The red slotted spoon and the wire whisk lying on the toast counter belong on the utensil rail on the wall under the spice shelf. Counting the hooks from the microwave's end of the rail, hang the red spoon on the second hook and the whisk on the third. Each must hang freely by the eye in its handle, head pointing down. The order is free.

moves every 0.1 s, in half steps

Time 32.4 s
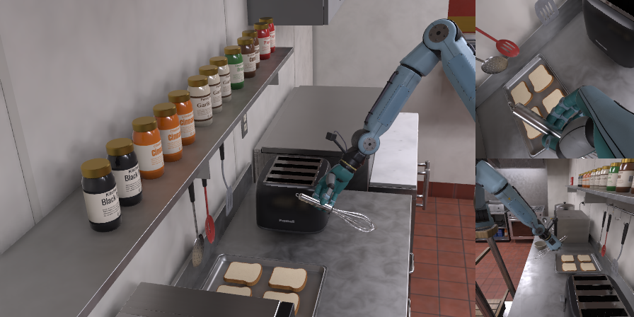C524 R547716638454545423455563563015t515530624i521560625m504560625r487558622l472557609e647606673

R446444509468536506500
R447444511468536504500
R447444511470534503500
R446442509470534503500
R445442507470534505500
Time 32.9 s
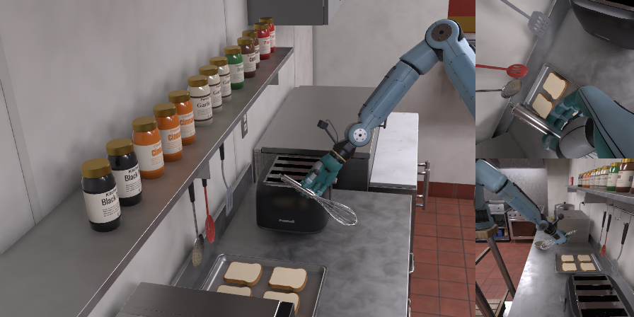C524 R534703640434526430469576557015t515530624i521560625m504560625r487558622l472557609e647606674

R445442507470536505500
R446444509470536503500
R445444507468536504500
R445442507468536504500e474474470
R445442507470536503500e470472465
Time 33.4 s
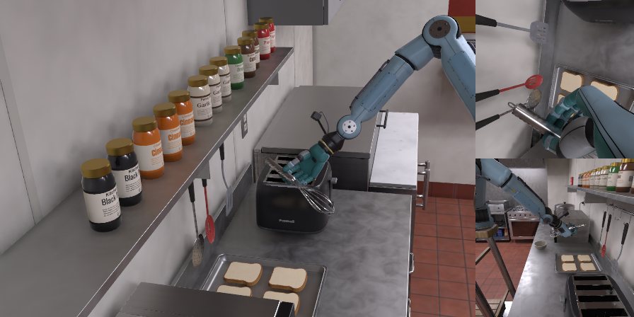C524 R521691643416509446480588544015t515530624i521560625m504560625r487558622l472557609e643602669

R445442505470534505500e470470463
R444440507470534505500
R443442505470534503500
R438440509470534503500
R430448512474530504500i499490497r501495498
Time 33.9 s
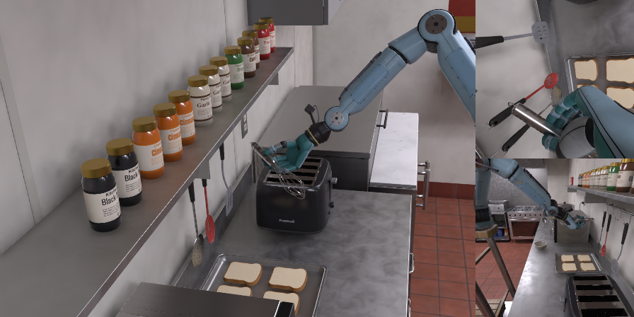C524 R508678646405496468487595527015t515530624i521560625m504560625r487558622l472557609e636596661

R423454516480524504500
R417464518488514502500
R418472520494508500500
R419480521
R421484523498502501500
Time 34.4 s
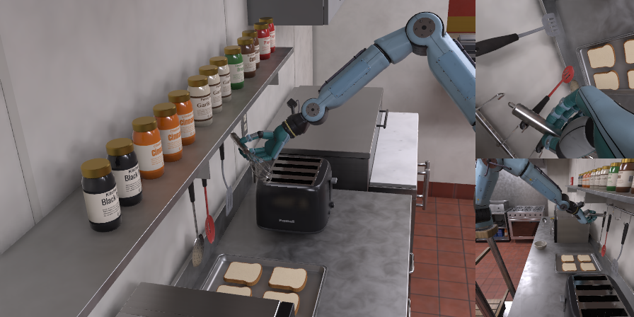C524 R490671651402493480489597519015t515530624i521560626m504560626r487558622l472557609e625597656

R431486520
R445488517
R467490508
hold
hold
